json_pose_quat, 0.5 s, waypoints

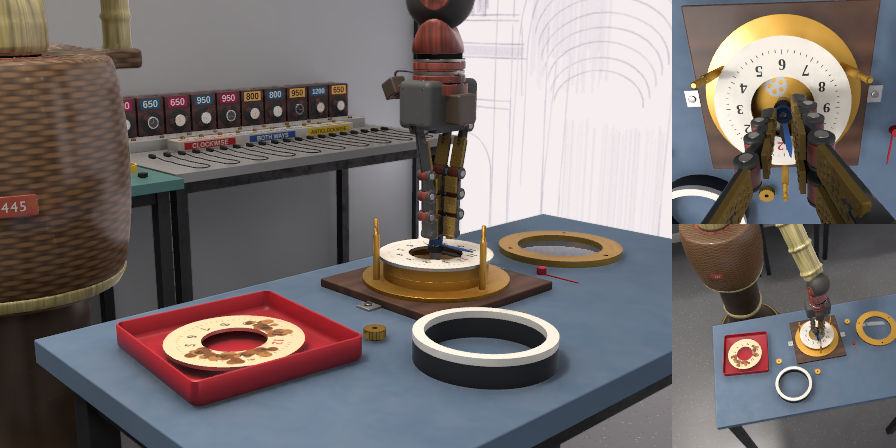R 455 488 88, 0 0 -100, -27 96 0, 14. Camera 1341 -67 334, -88 41 -23, 43 91 -1
{"arm": {"position": [0.455, 0.488, 0.088], "rotation": [0.000, 0.138, -0.990, -0.001], "gripper": 0.014}}

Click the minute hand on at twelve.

{"arm": {"position": [0.456, 0.487, 0.084], "gripper": 0.009}}
